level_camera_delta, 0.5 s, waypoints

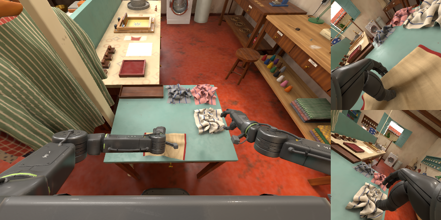R 262 497 290, -18 94 30, 0 -31 95, 40, tips 13 13 105, 20 65 106, 5 66 105, -8 34 55, -18 33 50. L -16 675 293, 0 100 2, -4 2 -100, 42, tips 13 -13 105, 19 -66 105, 5 -69 105, -8 -35 50, -18 -34 46. Base. Head 0 54. Camera 1498, 0 81 58, 100 0 0

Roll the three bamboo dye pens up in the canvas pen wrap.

R500500500500500500501t500500500i500500500m500500500r500500500l500500499 L498483504502500500493t500496499i500503500m500504500r500500502l500500501 B500500500 E501500
